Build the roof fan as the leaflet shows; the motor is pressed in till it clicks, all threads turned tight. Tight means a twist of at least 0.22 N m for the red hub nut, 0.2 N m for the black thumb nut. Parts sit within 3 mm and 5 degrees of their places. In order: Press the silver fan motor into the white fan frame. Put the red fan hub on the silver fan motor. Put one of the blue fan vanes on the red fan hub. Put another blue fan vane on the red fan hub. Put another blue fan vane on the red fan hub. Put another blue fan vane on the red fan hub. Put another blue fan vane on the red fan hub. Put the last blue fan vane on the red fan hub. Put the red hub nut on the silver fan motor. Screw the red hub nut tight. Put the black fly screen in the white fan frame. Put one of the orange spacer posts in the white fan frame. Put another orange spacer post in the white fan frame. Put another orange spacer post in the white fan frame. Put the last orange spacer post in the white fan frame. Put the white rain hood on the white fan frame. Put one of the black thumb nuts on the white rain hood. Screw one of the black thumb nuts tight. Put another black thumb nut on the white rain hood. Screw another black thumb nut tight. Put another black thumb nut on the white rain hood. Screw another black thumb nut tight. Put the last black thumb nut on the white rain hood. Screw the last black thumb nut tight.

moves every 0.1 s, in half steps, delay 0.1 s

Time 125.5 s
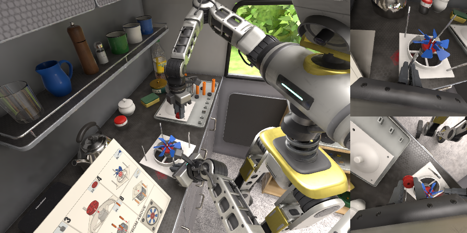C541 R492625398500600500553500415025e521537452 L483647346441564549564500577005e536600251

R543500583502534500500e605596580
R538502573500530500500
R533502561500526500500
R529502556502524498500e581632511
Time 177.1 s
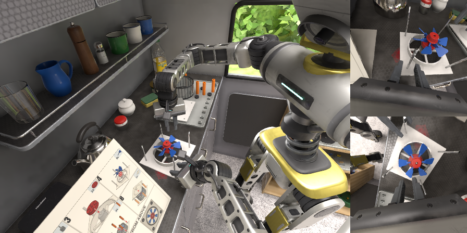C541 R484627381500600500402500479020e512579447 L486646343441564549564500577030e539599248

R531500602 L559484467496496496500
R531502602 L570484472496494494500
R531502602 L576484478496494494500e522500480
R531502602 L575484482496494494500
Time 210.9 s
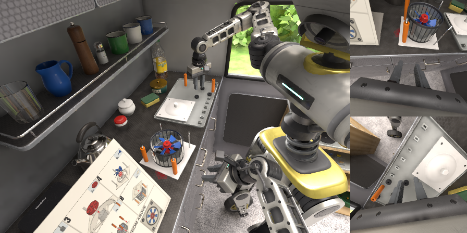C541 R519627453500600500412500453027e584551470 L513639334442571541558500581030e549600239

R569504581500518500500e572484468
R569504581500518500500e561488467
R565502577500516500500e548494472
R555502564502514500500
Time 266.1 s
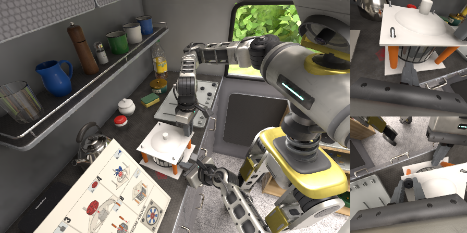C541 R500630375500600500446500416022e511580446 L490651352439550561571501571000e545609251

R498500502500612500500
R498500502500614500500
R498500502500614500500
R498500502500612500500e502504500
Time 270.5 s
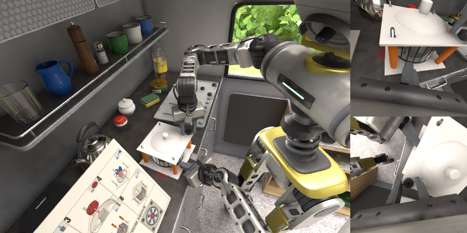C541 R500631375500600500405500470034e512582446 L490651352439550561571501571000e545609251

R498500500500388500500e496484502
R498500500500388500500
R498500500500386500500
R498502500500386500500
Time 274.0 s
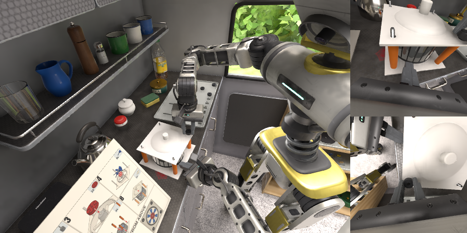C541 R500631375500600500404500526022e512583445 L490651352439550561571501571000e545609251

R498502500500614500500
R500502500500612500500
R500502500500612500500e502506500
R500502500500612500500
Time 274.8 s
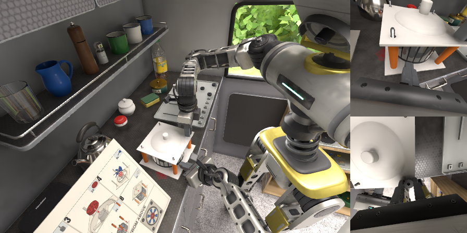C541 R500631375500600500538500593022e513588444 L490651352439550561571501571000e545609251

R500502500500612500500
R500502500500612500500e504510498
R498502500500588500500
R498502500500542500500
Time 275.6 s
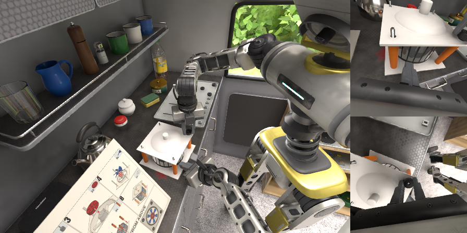C541 R500631375500600500599500515022e515592444 L490651352439550561571501571000e545609251

hold
hold
R498500500500492500500
R498500500500452500500
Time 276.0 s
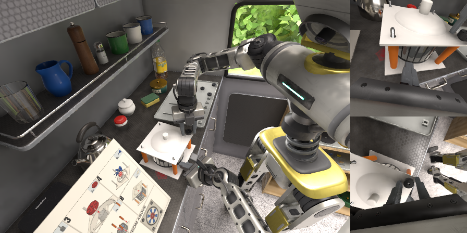C541 R500631375500600500599500515034e515592444 L490651352439550561571501571000e545609251

R500500500500410500500
R500500500500390500500
R498500500500386500500
R498502500500386500500
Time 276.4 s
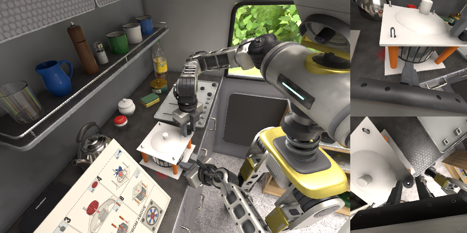C541 R500631375500600500568500573034e514590444 L490651352439550561571501571000e545609251

R498502500500386500500
R498500500500386500500e494480504
R498500500500386500500
R498500500500386500500
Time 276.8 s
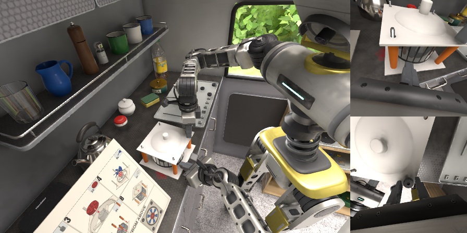C541 R500631375499600500490500599034e513587445 L490651352439550561571501571000e545609251

R498502500500386498500
R498502500502386500500
R498502500500388500500
R498500498500386500500
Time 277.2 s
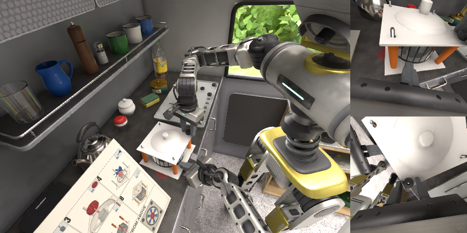C541 R500631375500600500418500557034e513584445 L490651352439550561571501571000e545609251

R498500500500386500500
R498500500500386500500
R498502500500386500500e496484502
R500502500500386500500
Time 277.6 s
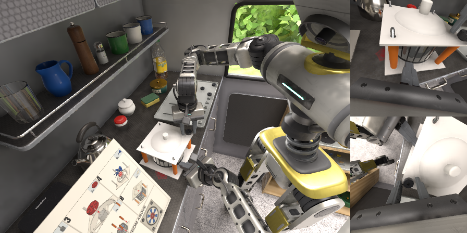C541 R500631375500600500403500476034e512583446 L490651352439550561571501571000e545609251

R498500500500386500500
R498500500500386500500
R498502500500386500500
R498502500500386500500
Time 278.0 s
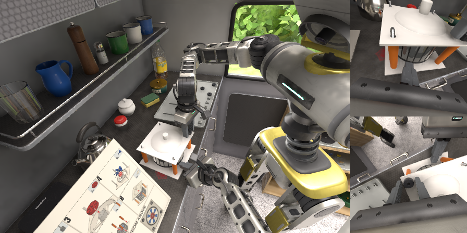C541 R500631375500600500455500411034e511580446 L490651352439550561571501571000e545609251

R498500500500394500465
R498500500500434500500
R498502500500476500500
hold
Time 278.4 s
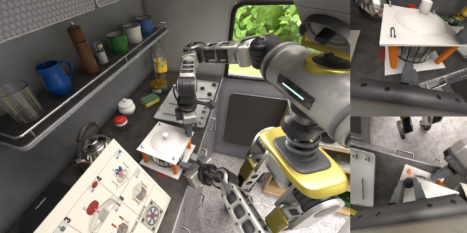C541 R500631375500600500514500401023e511579446 L490651352439550561571501571000e545609251

R498502500500508500500
R498502500500546500500
R498502500500586500500
R498502500500604500500e500502500
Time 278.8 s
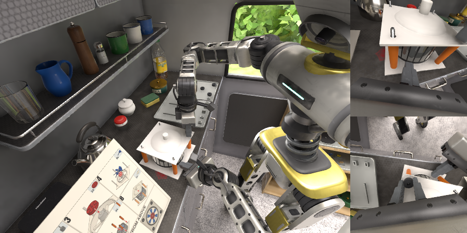C541 R500631375500600500492500400023e511579446 L490651352439550561571501571000e545609251

R498502500500608500500
R498502500500610500500
R498502500500608500500
R498502500500608500500
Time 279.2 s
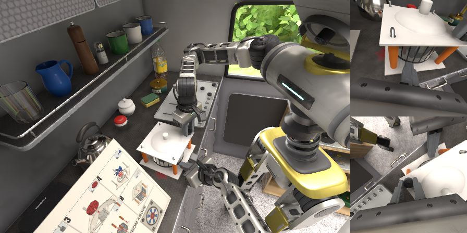C541 R500631375500600500422500438023e511580446 L490651352439550561571501571000e545609251

R498502500500610500500
R498502500500610500500
R498502500500608500500
R498502500500608500500e502504500
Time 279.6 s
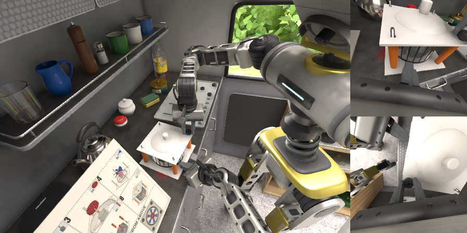C541 R500631375500600500401500514023e512583446 L490651352439550561571501571000e545609251

R498502500500608500500
R498502500500608500500
R498502500500610500500
R498502500500610500500
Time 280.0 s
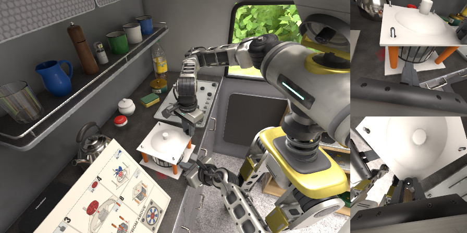C541 R500631375500600500442500582023e513585445 L490651352439550561571501571000e545609251

R498502500500602500500
R498502500500564500500
R498502500500524500500
hold
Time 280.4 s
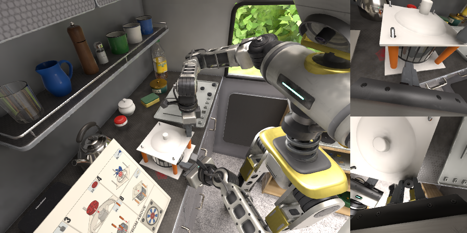C541 R500631375500600500496500600023e513587445 L490651352439550561571501571000e545609251

hold
R498502500500502500513
hold
hold
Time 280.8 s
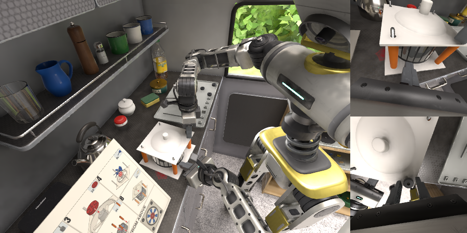C541 R500631375500600500497500600036e513587445 L490651352439550561571501571000e545609251

hold
R498488500
R498468502
R495464516
R492476543
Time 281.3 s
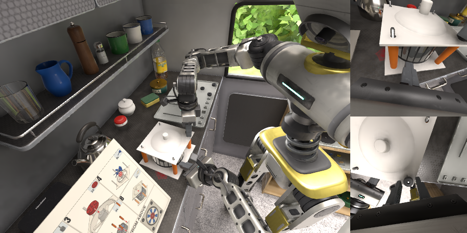C541 R500628375500600500497500600036e513586445 L490651352439550561571501571000e545609251

R489490559
R487502563
R484510572
R481514588
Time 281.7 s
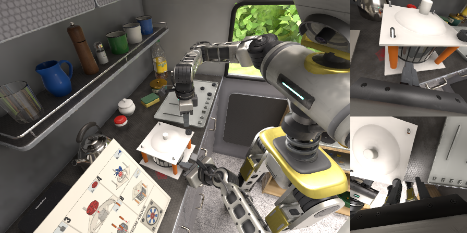C541 R497625386500600500497500600036e520581454 L490651352439550561571501571000e545609251

R482516600
R485516604
R493516603
R503516602
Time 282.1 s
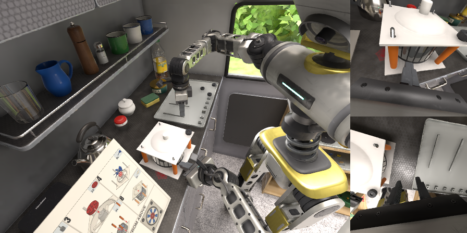C541 R494628407500600500497500600036e535572466 L490651352439550561571501571000e545609251

R517518603
R528518600
R538518597e573440508
R544518593
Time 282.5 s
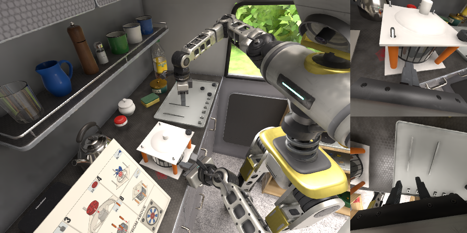C541 R497631429500600500497500600036e552558472 L490651352439550561571501571000e545609251

R546518593
R548518592
R548516592
R548516592
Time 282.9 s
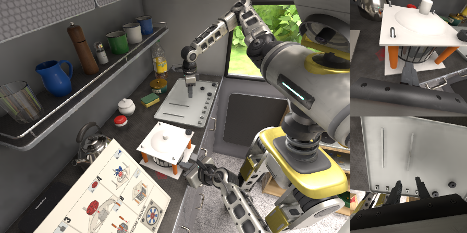C541 R507635450499600500497500600036e567546472 L490651352439550561571501571000e545609251

R548518592
R548518592e536490493
R546516589
R543516585
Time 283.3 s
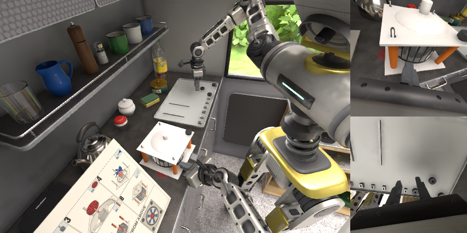C541 R517639470500600500497500600036e575541470 L490651352439550561571501571000e545609251

R538514573
R527510554
R515508533
R505508514
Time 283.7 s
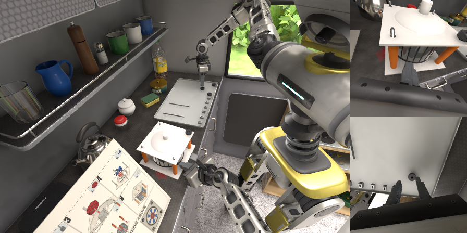C541 R526641486500600500497500600036e579541469 L490651352439550561571501571000e545609251

R500508502
hold
hold
hold
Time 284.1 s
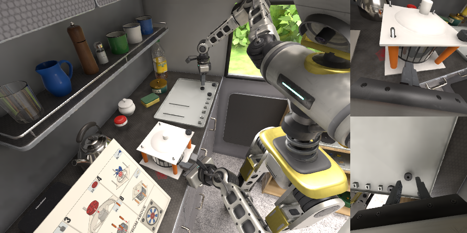C541 R527643488500600500497500600036e579541469 L490651352439550561571501571000e545609251

R498516498
R500530498
R502538498
R500538498
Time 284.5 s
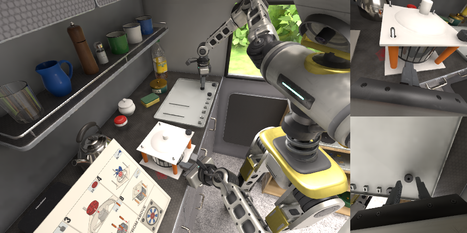C541 R527647487500600500497500600036e577543470 L490651352439550561571501571000e545609251

R500532500
R498524500
R498514500
hold
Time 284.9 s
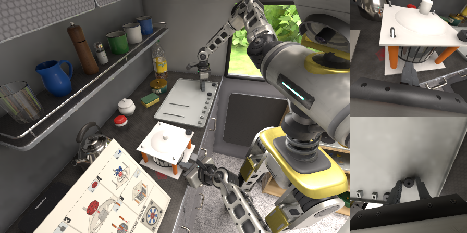C541 R527653487500600500497500600036e574545471 L490651352439550561571501571000e545609251

hold
R500500500500500500464
hold
hold
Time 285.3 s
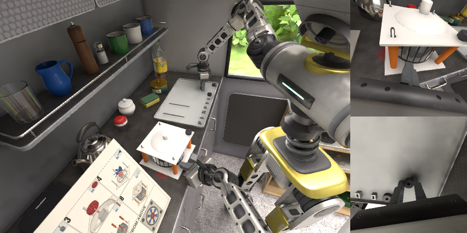C541 R527653487500600500497500600024e573546471 L490651352439550561571501571000e545609251

hold
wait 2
R493484491500492500500
R484470477500480500500
R470468450500458498500
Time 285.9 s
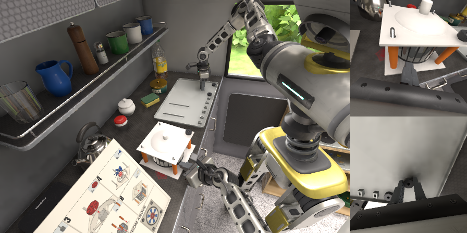C541 R526651486499600500493500600024e574545471 L490651352439550561571501571000e545609251

R454474426500436498500
R445476412500424500500
R444476408500420500500
R446476408498420500500
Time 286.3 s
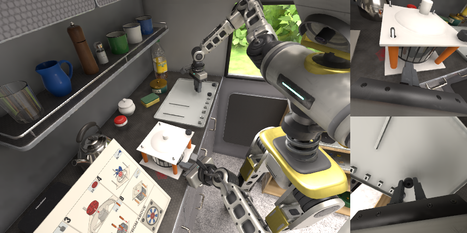C541 R517645470500600501447499585024e573544471 L490651352439550561571501571000e545609251

R444476408498420500500e471532508
R444476410500420500500
R444476410500422500500
R444478408500422500500
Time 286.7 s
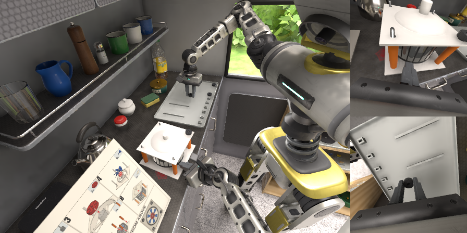C541 R505639449500600500408500539024e566550472 L490651352439550561571501571000e545609251

R444476408500420500500
R444476410500420500500
R444476410500422500500
R444476410500422500500
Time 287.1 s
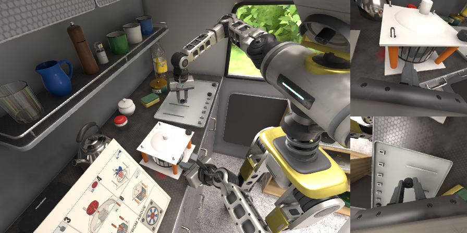C541 R494634429500600500402500479024e552560472 L490651352439550561571501571000e545609251

R444476408498420500500
R444478408500420500500
R444476408500420500500e407536448
R444476408500420500500
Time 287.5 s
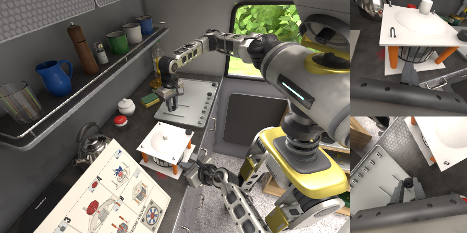C541 R482628409500600500431500427024e532572464 L490651352439550561571501571000e545609251

R444478410500420500500
R444482408500420500500
R444484408498420500500
R444484406498420500500
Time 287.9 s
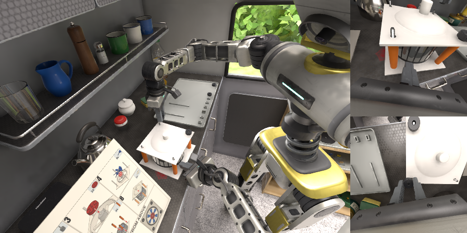C541 R470623389500600500485500401024e514577449 L490651352439550561571501571000e545609251

R444486408500420500500
R446488410500420502500
R449488416498426502500
R458490431498440502500
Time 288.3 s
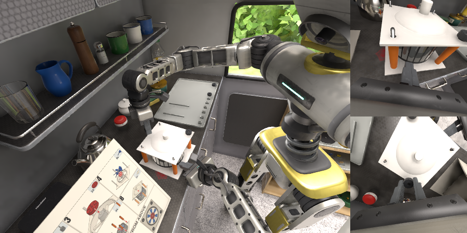C541 R459620369500600500544500410024e500577430 L490651352439550561571501571000e545609251

R468494451500456500500
R482500475500476500500
R493504493
R498506500
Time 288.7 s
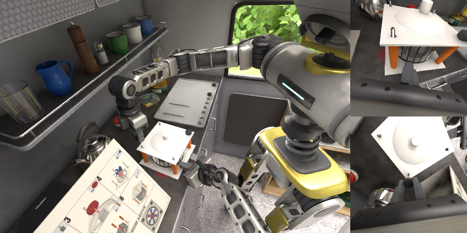C541 R454619359500600500566500425024e495575417 L490651352439550561571501571000e545609251

R498506502500500500500
hold
hold
hold
R498516500
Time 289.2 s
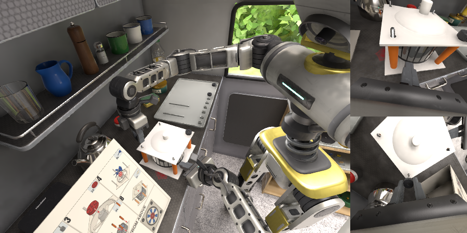C541 R454619360500600500567500425024e495576417 L490651352439550561571501571000e545609251

R498530498
R498538498
R498536500
R500526500
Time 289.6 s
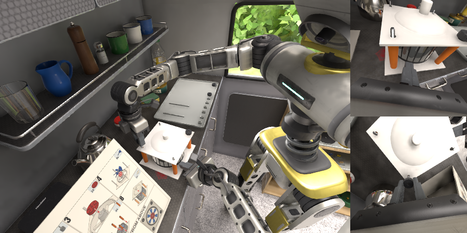C541 R454624359500600500566500425024e496578417 L490651352439550561571501571000e545609251

R498514500
R498510500
R498512500
R498512500
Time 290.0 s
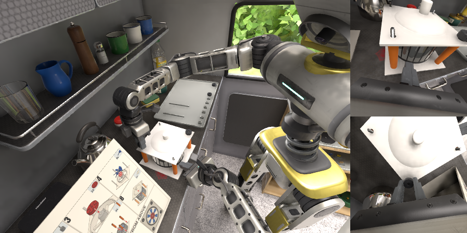C541 R454628360500600500566500425024e496580417 L490651352439550561571501571000e545609251

R498510500
hold
R498502500
hold
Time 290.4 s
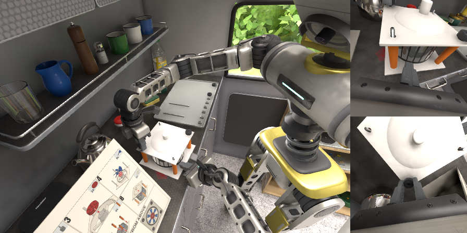C541 R454630360500600500566500425024e496580417 L490651352439550561571501571000e545609251

hold
R498502500500546500500e500498502
R498502500500592500500
R498502500500610500500
R498502500500612500500
